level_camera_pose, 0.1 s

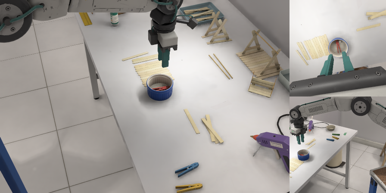R 44 694 870, 0 100 0, 28 0 -96, 26. Camera 1585, -2 70 71, 100 2 0
R511674468500600500528500404026

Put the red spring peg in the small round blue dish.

done
